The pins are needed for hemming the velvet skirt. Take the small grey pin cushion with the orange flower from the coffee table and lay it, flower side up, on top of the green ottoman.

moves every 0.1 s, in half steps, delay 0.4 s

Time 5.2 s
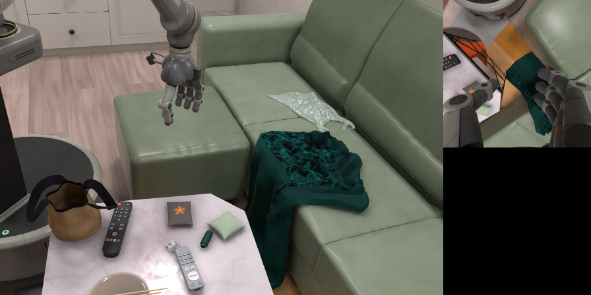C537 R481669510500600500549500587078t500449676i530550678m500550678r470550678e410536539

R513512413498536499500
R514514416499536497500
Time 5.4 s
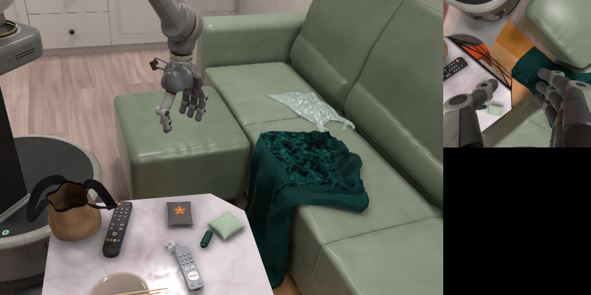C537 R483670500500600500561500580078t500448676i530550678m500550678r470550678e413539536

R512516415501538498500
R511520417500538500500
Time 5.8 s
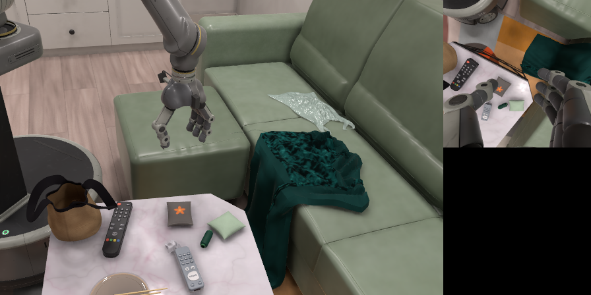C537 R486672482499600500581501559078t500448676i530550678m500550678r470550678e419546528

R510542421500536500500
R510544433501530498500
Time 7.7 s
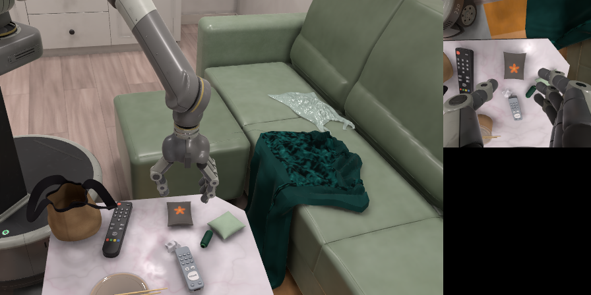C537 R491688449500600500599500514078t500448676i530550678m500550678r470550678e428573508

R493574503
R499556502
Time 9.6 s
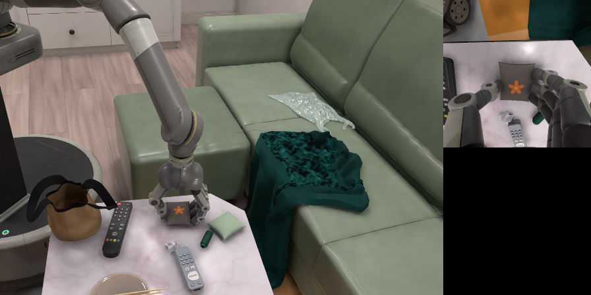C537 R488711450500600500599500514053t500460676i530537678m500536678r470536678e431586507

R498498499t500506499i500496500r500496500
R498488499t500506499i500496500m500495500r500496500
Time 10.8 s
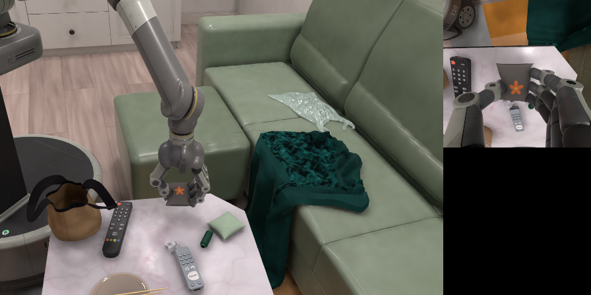C537 R488696454501600500599499514042t500466676i530531678m500531678r470530677e429573511

hold
Ri500499500m500499500r500499500
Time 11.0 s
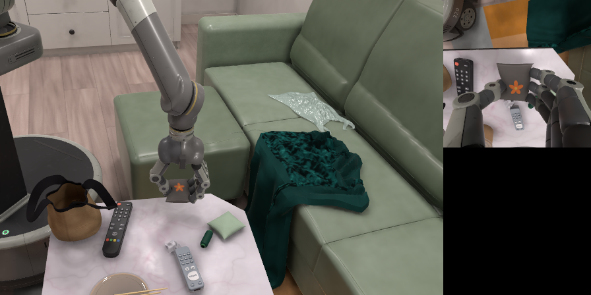C537 R488694455500600500599500514043t500466676i530532678m500532678r470531678e429571512

R499502513t500502500
R496500540
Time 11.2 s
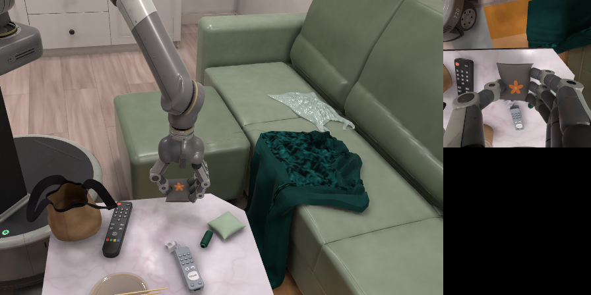C537 R488694455500600500599500514044t500465676i530532678m500532678r470531678e429571512

R494498568r500499500
R493496588t500502499
R493498600
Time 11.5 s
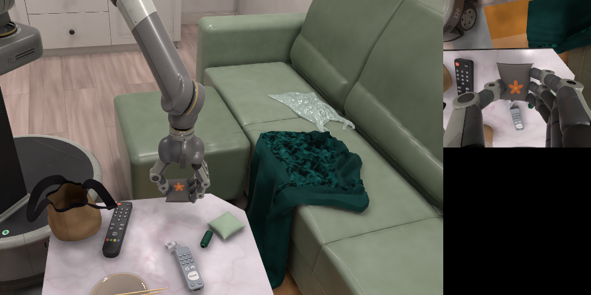C537 R488694455500600500599500514044t500464676i530532678m500532678r470531678e429571512

R492500604
R490502603e496474583
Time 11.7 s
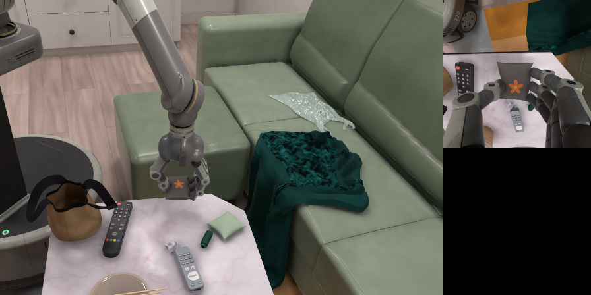C537 R487694459500600500599500514045t500464677i530532678m500532678r470532678e429569515

R490506603t500505499i500498499m500497499r500498499
R492510602t500506499i500497499r500497499
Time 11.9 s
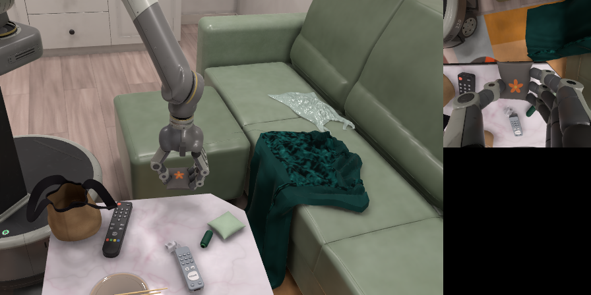C537 R487693469500600500599500514045t500464677i530532678m500532678r470532678e428565521

R493512603
R492514604t500506499
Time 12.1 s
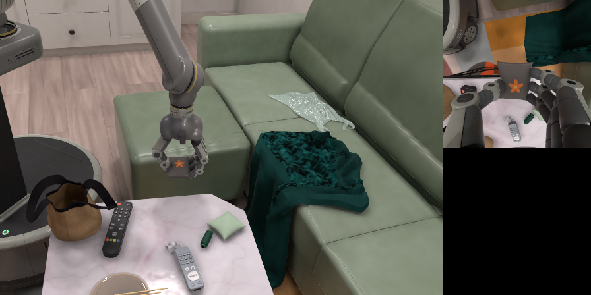C537 R486693481500600500599500514046t500463676i530532678m500532678r470532678e428561528

R490518603
R490520601t500504499i500498500
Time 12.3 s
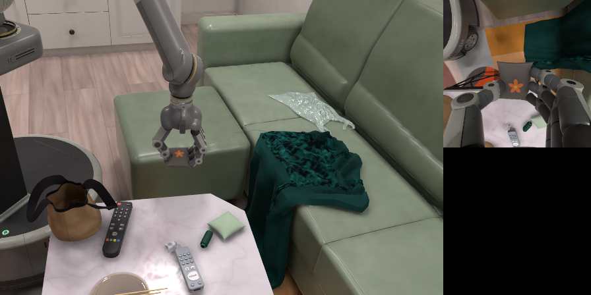C537 R485693492501600500599499514046t500463676i530532678m500532678r470532678e427558536

R492522602t500503499i500499500m500498500r500499500
R492522602m500499500
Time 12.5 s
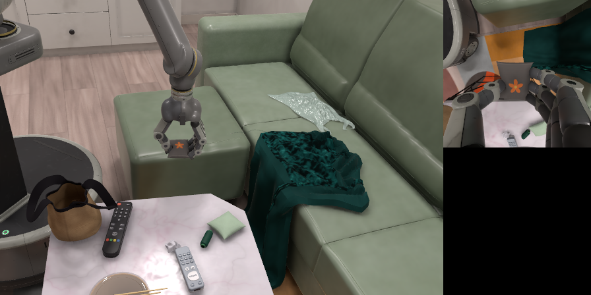C537 R484695504500600500599500514044t500464676i530531678m500532678r470531678e426556543

R492522602t500502500
R492522602r500499500
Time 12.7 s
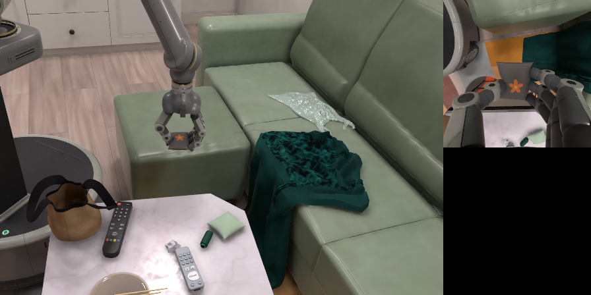C537 R483696516500600500599500514043t500465676i530531678m500532678r470531678e425555549

R490522603i500499500e487522580
R492522602
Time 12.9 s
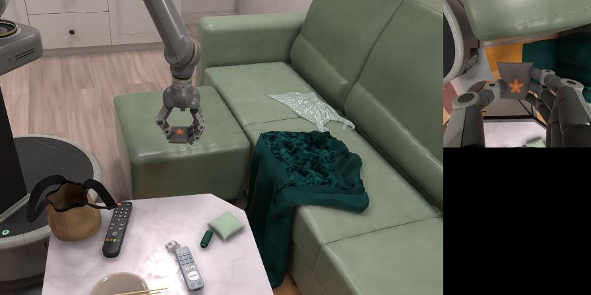C537 R482698527500600500599500514043t500465676i530532678m500532678r470531678e424555556

R492522602t500502499r500499500
R492524602
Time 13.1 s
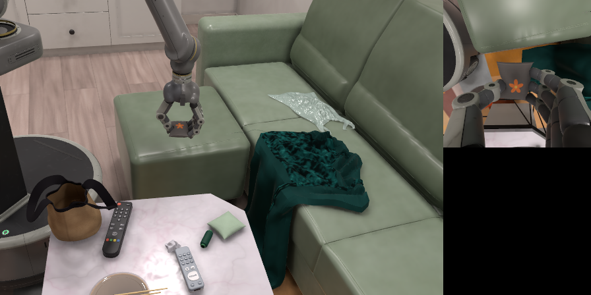C537 R481701538500600500599500514044t500465676i530532678m500532678r470531678e422555562

R492526602
R492532597t500504500
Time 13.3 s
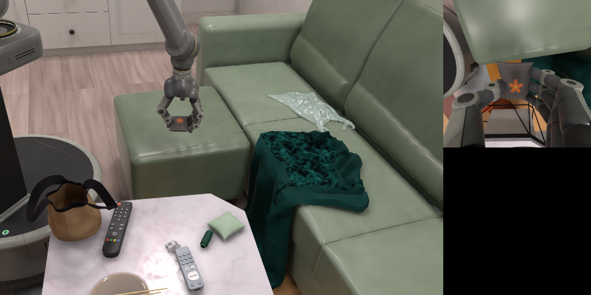C537 R480703550500600500599500514045t500464676i530532678m500532678r470531678e421557570

R491542592t500506499i500498500m500497500r500498500
R492556586i500497499r500497499
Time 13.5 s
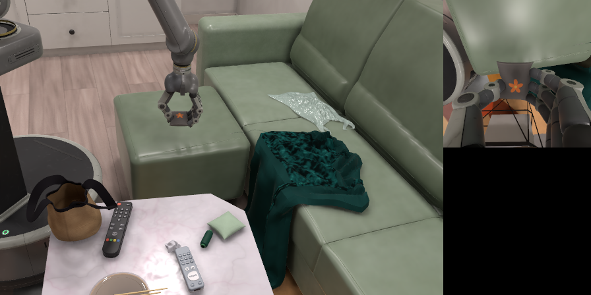C537 R479705561500600500599500514045t500464676i530532678m500532678r470531678e419558577

R493568577
R493570562t500504499i500498499m500498499r500498499
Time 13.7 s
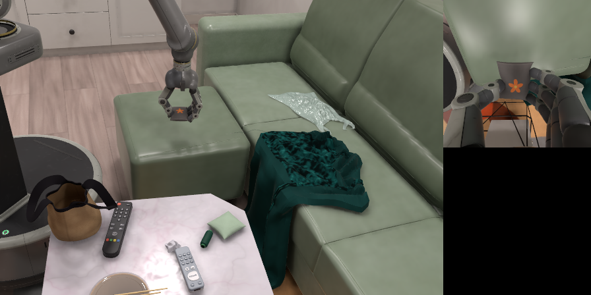C537 R479708573500600500599500514045t500463676i530532678m500532678r470532678e417561583

R495566544t500503499i500499500r500499500
R497554527
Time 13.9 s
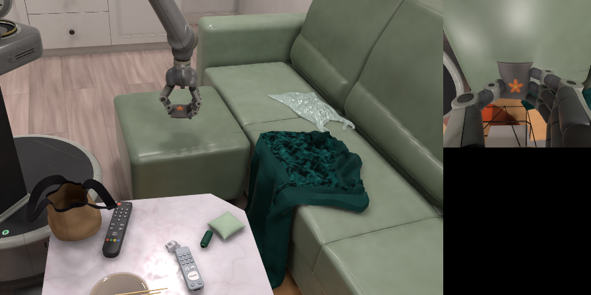C537 R478712584500600500599500514045t500464676i530532678m500532678r470532678e416565589

R500540514t500502499
R499526509i500499500m500499500r500499500
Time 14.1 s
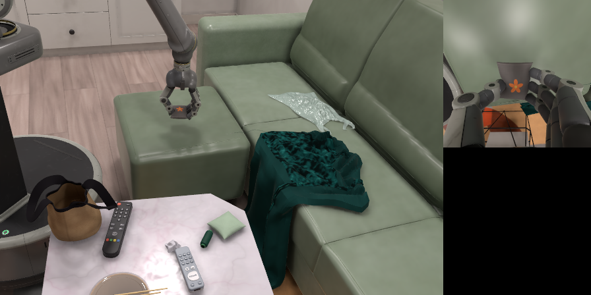C537 R477720592499600499599501514043t500465676i530531678m500532679r470531678e416572594

R498518503
R499510502t500504500i500498500m500498500
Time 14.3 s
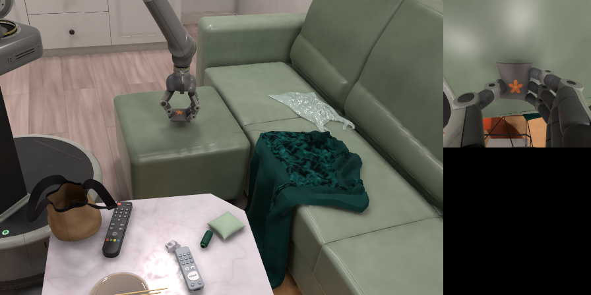C537 R476727598499600499599501514043t500465676i530531678m500532678r470531678e416578597

R500504500t500506499m500497499r500498499
Ri500497500
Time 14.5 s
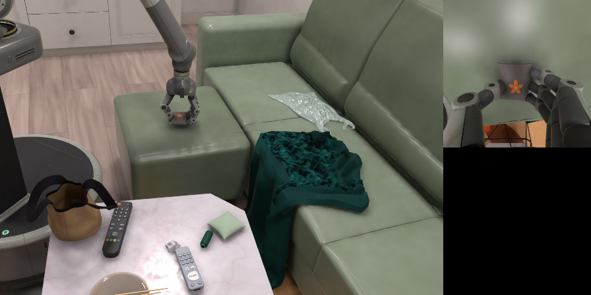C537 R476732600500600499599501514044t500465676i530532678m500532678r470531678e417582598

hold
Rt500505499i500498500m500498500r500498500
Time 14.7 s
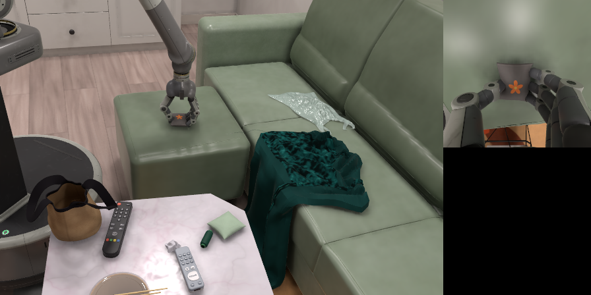C537 R476734601500600500599500514045t500464676i530532678m500532678r470531678e417584598

Rt500502500i500501500m500501500r500501501
R498502499t500493500i500509500m500509501r500509501
R499500497t500483500i500518500m500518500r500518500
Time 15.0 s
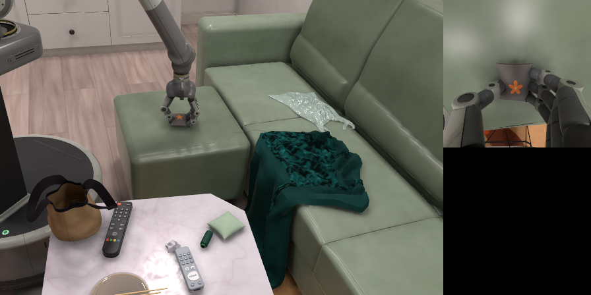C537 R476734601500600500599500514043t500465676i530531678m500531678r470531677e417584598

R499500497t500481500i500518500m500518500r500518500
R499500497t500484500i500516500m500517500r500516500
Rt500491500i500508500m500508500
R501498498t500496500r500504500
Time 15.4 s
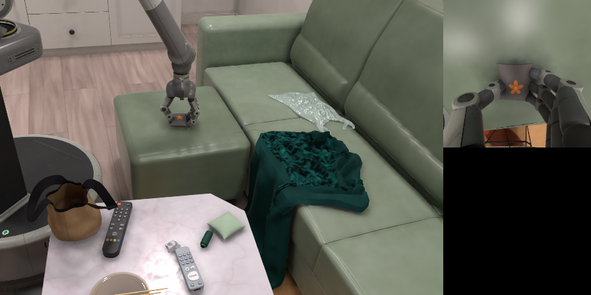C537 R476734601500600500599500514046t500464676i530533678m500534678r470533678e417584598

R501496498t500499500
R498486499
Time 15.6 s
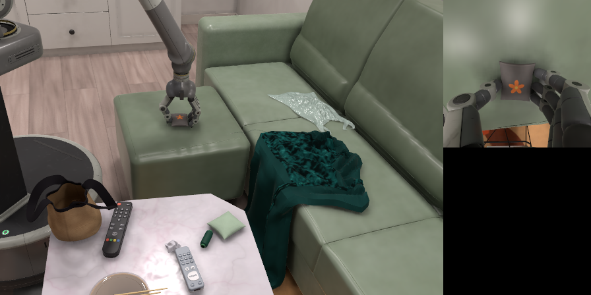C537 R476734601500600500599500514069t500453676i530545678m500545678r470545678e417584598

R498470499e486492515
R498446499e479474515
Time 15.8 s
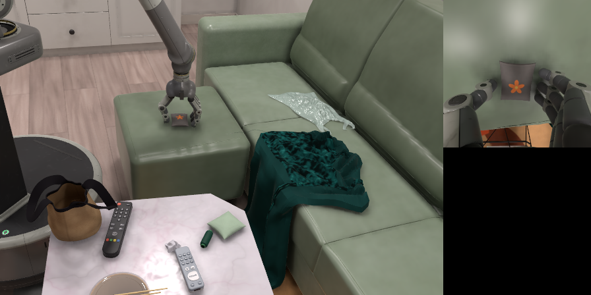C537 R476733601500600500599500514084t500446676i530552678m500553678r470552678e417584598

R498422499
R499410497
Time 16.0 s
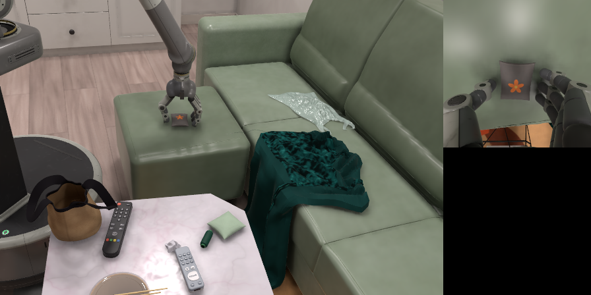C537 R476733601500600500599500514085t500445676i530553678m500553678r470553678e417583598

R501410498
R501426498
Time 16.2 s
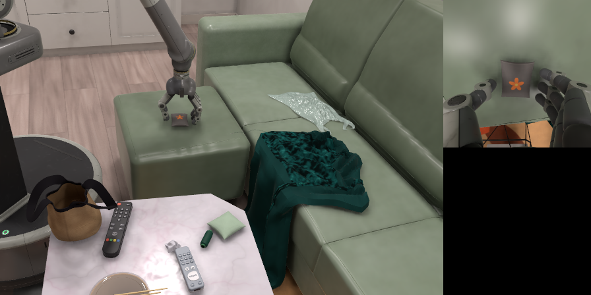C537 R476730601500600500599500514085t500445676i530553678m500553678r470553678e416581599

R498450499
R498474499
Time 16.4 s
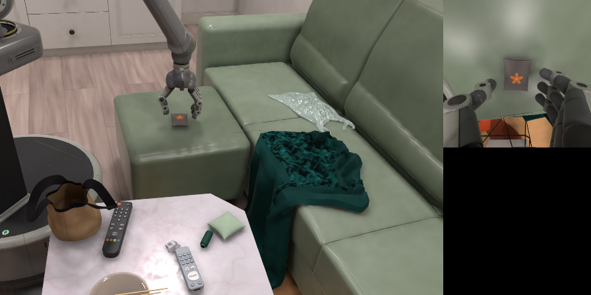C537 R476721601500600500599499514085t500445676i530553678m500553678r470553678e413574599

hold
R501500498
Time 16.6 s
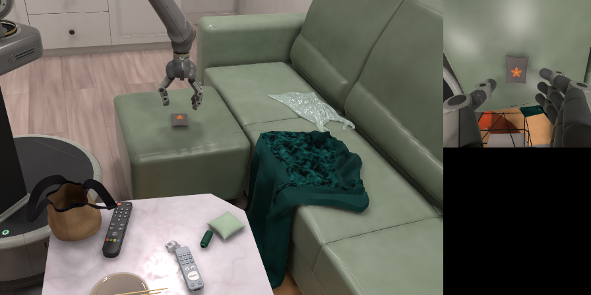C537 R476711601501600500599499514085t500445676i530553678m500553678r470553678e410566598

hold
hold
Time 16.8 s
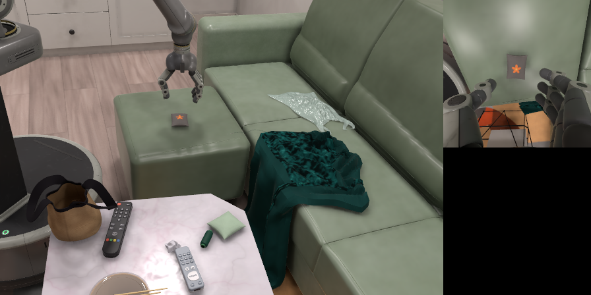C537 R476705601501600500599499514085t500445676i530553678m500553678r470553678e408562597

R498500499
hold
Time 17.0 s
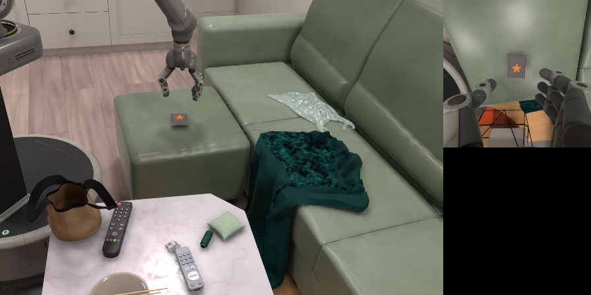C537 R476703601500600500599500514085t500445676i530553678m500553678r470553678e407562597

hold
hold
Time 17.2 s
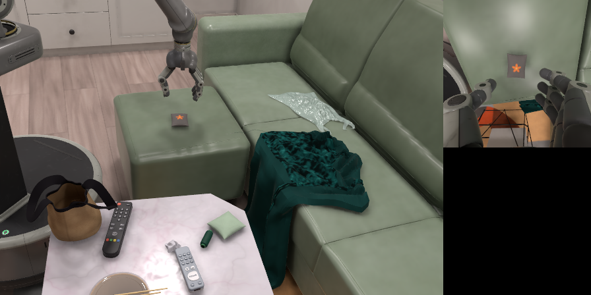C537 R476703601500600500599500514085t500445676i530553678m500553678r470553678e407562597

hold
hold
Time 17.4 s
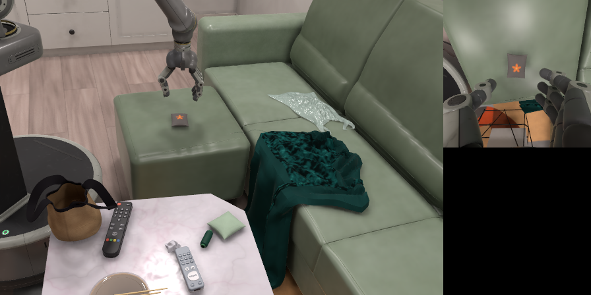C537 R476703601500600500599500514085t500445676i530553678m500553678r470553678e407562597

hold
hold
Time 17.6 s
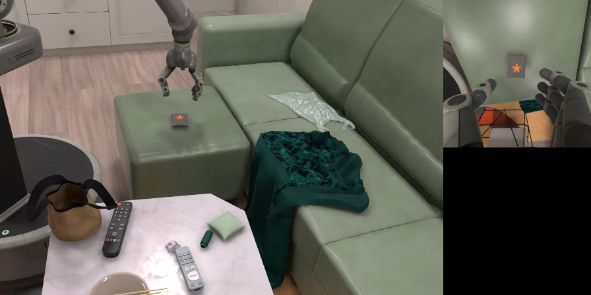C537 R476703601500600500599500514085t500445676i530553678m500553678r470553678e407562598

hold
hold
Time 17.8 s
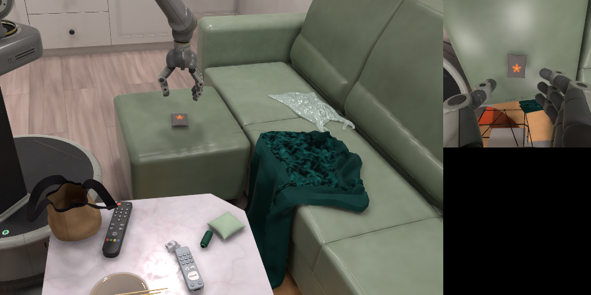C537 R476703601500600500599500514085t500445676i530553678m500553678r470553678e407562598

done
